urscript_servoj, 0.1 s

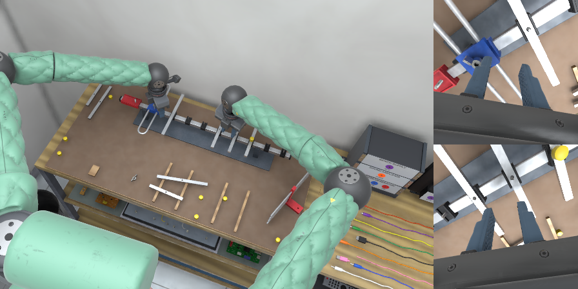R joints 89 14 -108 82 -89 72 -106, 829 97 163, 0 0 -100, -9 -100 0, 32. L joints 90 56 -111 99 86 -69 9, 781 380 144, 0 0 -100, -57 -82 -1, 38. Torso joints 847. Camera 48 -202 1455, 47 20 -86, 50 -86 7
servoj([1.5509, 0.2363, -1.8790, 1.4297, -1.5593, 1.2514, -1.8524]) # right
rq_move(181) # right
servoj([1.5716, 0.9719, -1.9406, 1.7232, 1.4946, -1.1999, 0.1597]) # left
rq_move(166) # left
set_torso([0.847])

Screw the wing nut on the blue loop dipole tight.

servoj([1.5592, 0.2431, -1.8887, 1.5116, -1.5762, 1.2459, -1.6095]) # right
servoj([1.5769, 1.0082, -1.9499, 1.7513, 1.4896, -1.1985, 0.1532]) # left
rq_move(167) # left
